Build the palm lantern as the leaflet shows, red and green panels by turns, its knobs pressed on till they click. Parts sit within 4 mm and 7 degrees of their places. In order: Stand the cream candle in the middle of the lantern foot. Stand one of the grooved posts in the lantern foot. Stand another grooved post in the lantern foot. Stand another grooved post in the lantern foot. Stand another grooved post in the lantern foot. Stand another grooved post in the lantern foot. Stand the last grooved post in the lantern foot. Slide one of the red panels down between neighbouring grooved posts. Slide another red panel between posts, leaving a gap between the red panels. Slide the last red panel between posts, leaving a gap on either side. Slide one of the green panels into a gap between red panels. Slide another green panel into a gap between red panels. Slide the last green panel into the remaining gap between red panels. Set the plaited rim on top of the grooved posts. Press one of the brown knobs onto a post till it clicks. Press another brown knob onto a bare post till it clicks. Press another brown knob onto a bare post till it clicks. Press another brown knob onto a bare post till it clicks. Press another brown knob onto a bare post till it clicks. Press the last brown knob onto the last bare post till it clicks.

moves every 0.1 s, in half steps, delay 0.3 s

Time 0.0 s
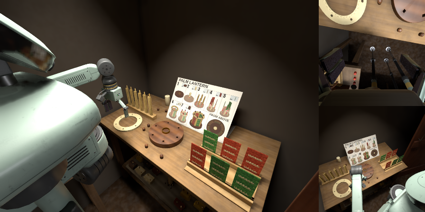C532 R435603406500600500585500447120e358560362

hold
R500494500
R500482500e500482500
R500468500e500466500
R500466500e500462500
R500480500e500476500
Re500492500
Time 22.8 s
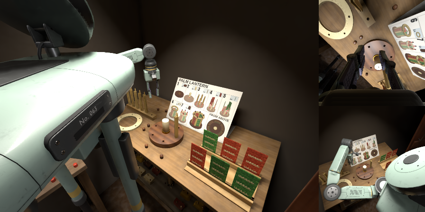C532 R479597450501600500596499529034e393557430

R453512567502456500500
R467520547500470500500
R484518522500486502500
hold
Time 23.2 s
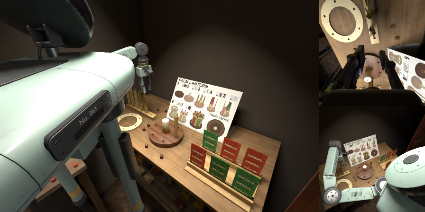C532 R465596470500600500574500568034e388556426

R502500500502500500500
hold
R500502500
R500518500
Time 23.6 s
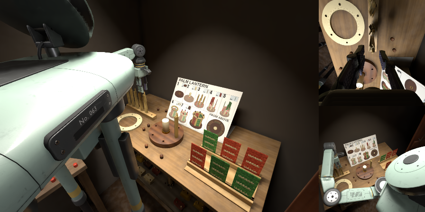C532 R462599474500600499567501575034e388557426

R502536500
R502552500
R502556500
R500552500
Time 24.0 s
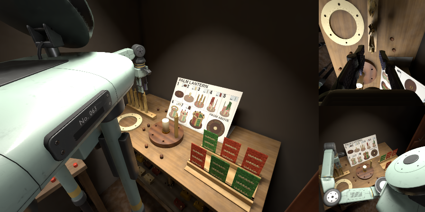C532 R462600474500600500567500575034e387558426

R500544500
R500526500
hold
hold
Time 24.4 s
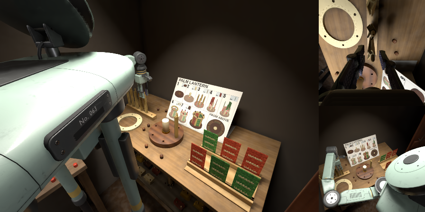C532 R462611474500600500567500574034e386563427

hold
hold
R500500498500500500466
hold
R500500500
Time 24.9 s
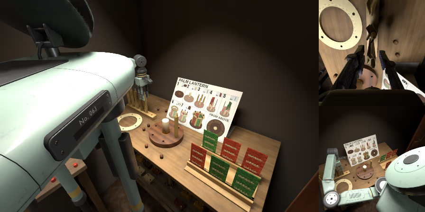C532 R462614474500600500567500574034e385564427

hold
hold
hold
hold
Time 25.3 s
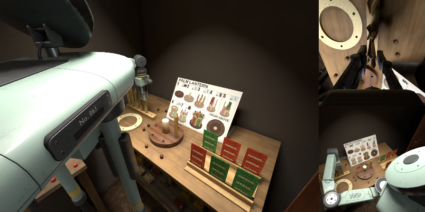C532 R462614474500600500567500574020e385564427

hold
hold
hold
R500468500
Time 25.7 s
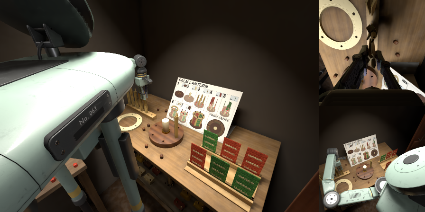C532 R462614474500600500567500574017e385564427

R502438496500504500500
R512426470500530500500
R523440440500560500500
R535456413500586500500
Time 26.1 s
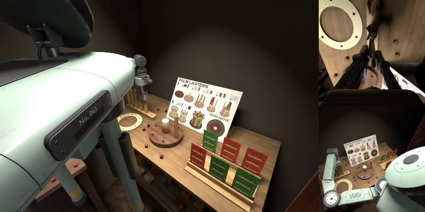C532 R462610474500600500567500574017e386562427

R540472399500600502500
R542484395498606502500e512508512
R542484395498606500500e516492508
R544484393496608500500e520484508
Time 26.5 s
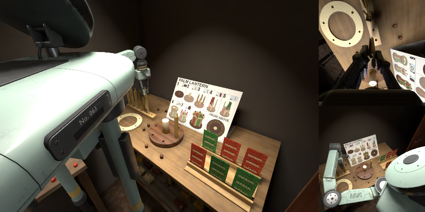C532 R467600463501600501589499545017e386560426

R544482391498608500500e532494518
R544484391498608500500e542502525
R544486395498606500500e544488521
R542496395496606500500e554492525
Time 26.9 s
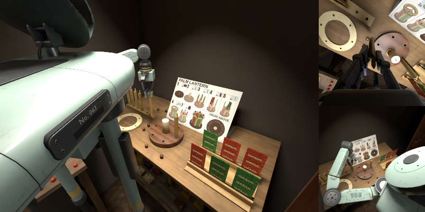C532 R475596442500600501596500473017e389558428

R542508395496606500500e567512537
R542532399498600500500e577532545
R539550411498590498500e579542543
R529558430498570498500
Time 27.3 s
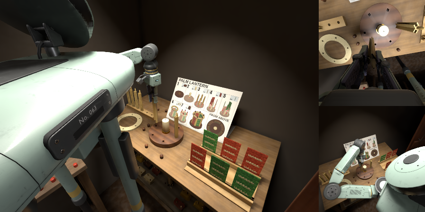C532 R485593417500600500541500409017e402558434

R517552456498544500500
R508534480498520500500
hold
R500502500
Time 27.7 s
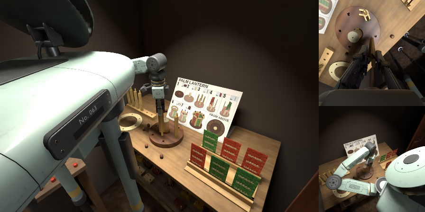C532 R492603400500600500485500401017e415565441

R500500500500500500500
R500502500
R500508500
R500516500502500500500
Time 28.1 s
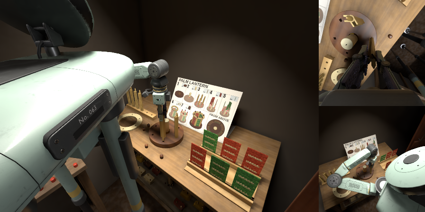C532 R492606399500600499480499402017e416567442

R500522502
R500524500
R500530500
R500530500
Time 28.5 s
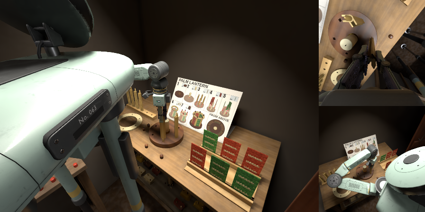C532 R492608399500600500480500402017e416567442

R502520500
hold
R500504500
R500504500500500500500
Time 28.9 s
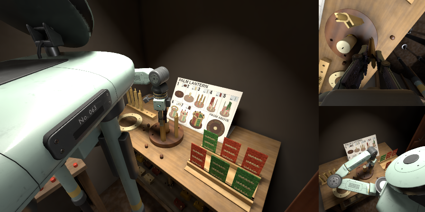C532 R492614399500600500480500402017e416571443

R500504500500500500513
hold
hold
hold
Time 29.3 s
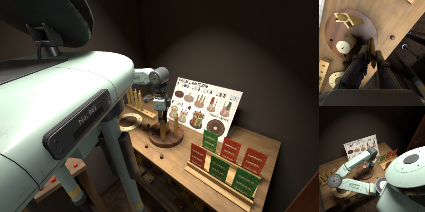C532 R492614399499600500480500402017e416571443

hold
hold
R500468500500500500504
R500434502
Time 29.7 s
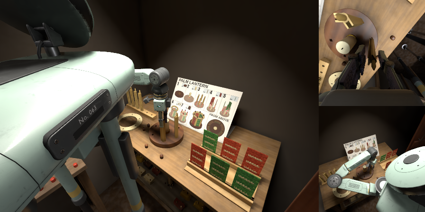C532 R493615399499600500480500402030e416571443

R496410508500492500500e496452486
R490406522500480500500e484446478
R475434554500452500500e446460471
R459470585500424500500
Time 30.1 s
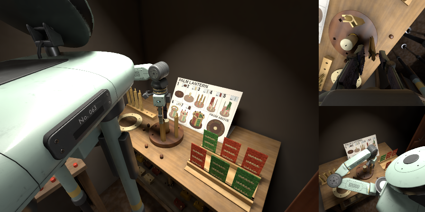C532 R492606399500600500480500402034e416568442

R448496603500408500500
R450500605500406500500
R450502607500404502500e427482455
R450502607502404502500
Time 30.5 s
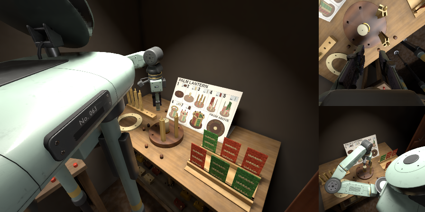C532 R486595412500600500520500402034e406560437

R448502609502402500500
R450500603502406500500
R450502605502406500500
R450502607502404500500e484472472
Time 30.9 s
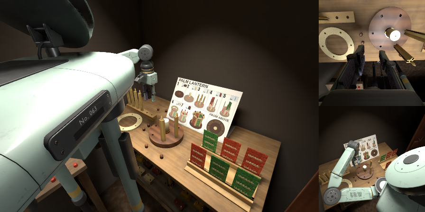C532 R476595434500600499578500437034e390558428

R450502607502404500500
R450500607502404502500
R452502605502406502500
R454504601502410500500
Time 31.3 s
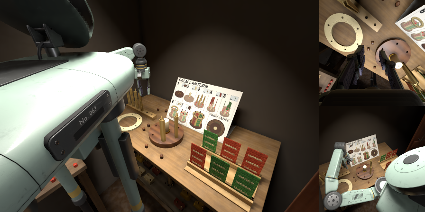C532 R465596456500600499600500500034e384554422

R461514583504426500500
R473524558504446500500e502526518
R488520530502472500500e498532518
hold
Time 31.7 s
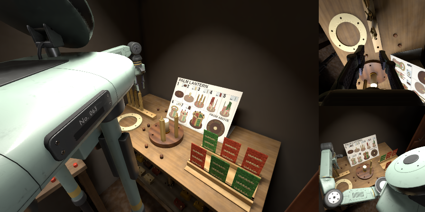C532 R454597478500600499576500566034e386550421

hold
hold
hold
R500520500
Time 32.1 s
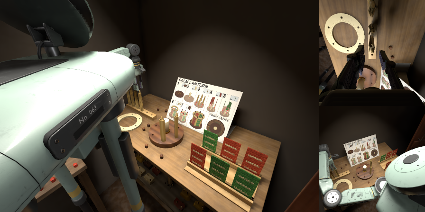C532 R453599482500600500567500575034e386555424

R500538500
R500552500
R500556500
R500552500
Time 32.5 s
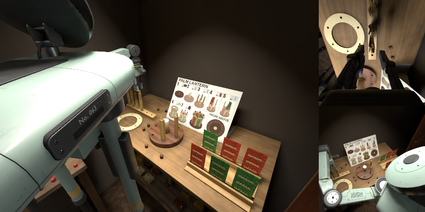C532 R453603482500600500567500574034e385556424

R500544500
R502526500
hold
hold
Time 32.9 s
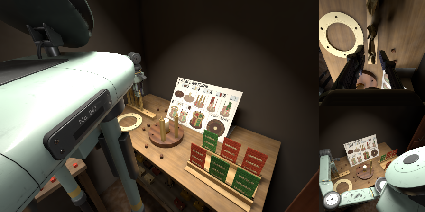C532 R453613482500600500567500574034e383561425

hold
hold
R500500500500500500466
hold
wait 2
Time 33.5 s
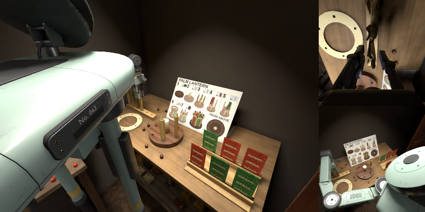C532 R453615482500600500567500574034e383562425

hold
hold
hold
hold
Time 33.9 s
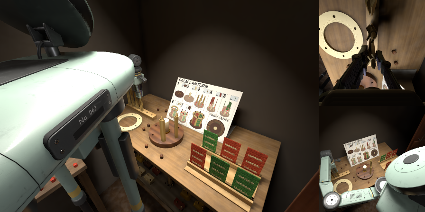C532 R453615482500600500567500574018e383562425

hold
hold
R500468500
R504440496
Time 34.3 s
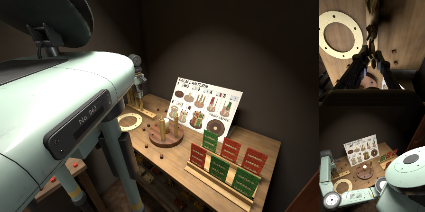C532 R453615482500600500567500574017e383562425

R526442478500506500500
R549470455500512500500
R571492437500516500500
R581500429500518500500
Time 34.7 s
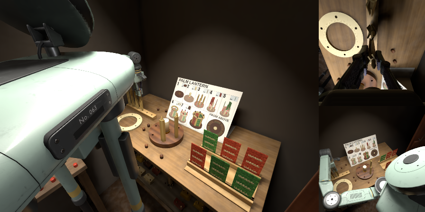C532 R453609482501600500567500574017e384559424

R585502425500520500500
R585498425498520500500
R587496423498520500500
R585496425498520500500e548504529
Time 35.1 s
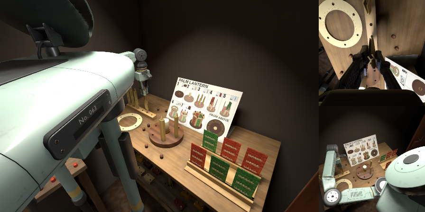C532 R466605470500600501574499567017e388556426

R585496423500520498500e555518535
R585494423500520498500
R585494423500520500500
R587494423498522500500
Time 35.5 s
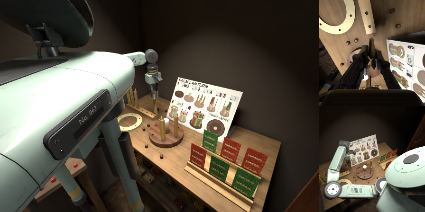C532 R484605455500600500583500556017e397554431

R585498425498520498500
R581500429500520498500
R565512441500516498500e570514519
R547522457500512498500e554536523
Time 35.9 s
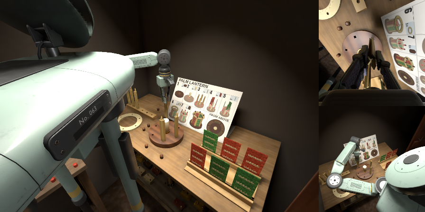C532 R501604438500600501590500543017e412554436

R522520482e526536518
R508508494e510514506
hold
hold
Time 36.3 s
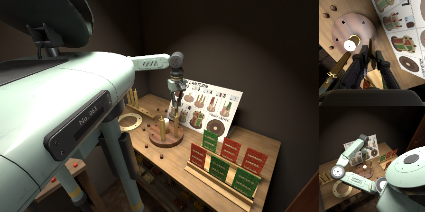C532 R516607426501600500595499531017e427558441

R498506500
R498514498
R498522498
R500524498
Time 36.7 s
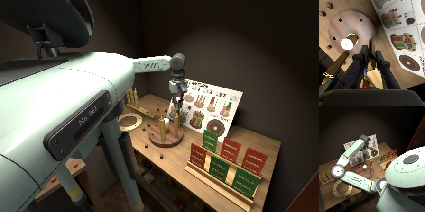C532 R516607425501600500595499531017e427558441

R500526500
R500526500
R500516500
hold
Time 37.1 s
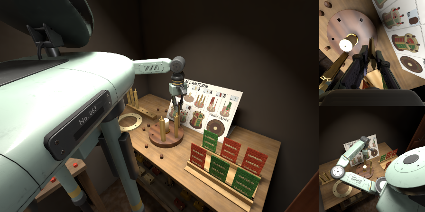C532 R516611425501600501595499531017e427560442

hold
R500500500500500500513
hold
hold
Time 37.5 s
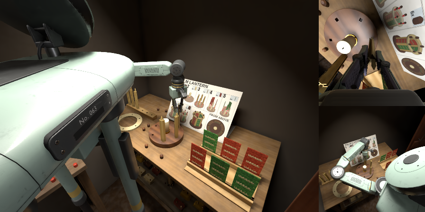C532 R516614425501600500595499531017e427561442

hold
hold
hold
hold
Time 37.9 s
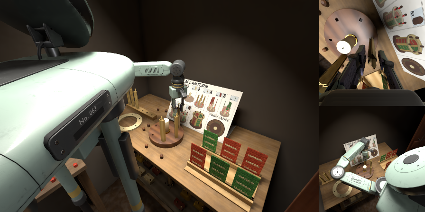C532 R516614425501600500595499531030e427561442

R498470502500500500504
R492440506
R472430524500494500500
R449442547500488500500
R429464565498486502500
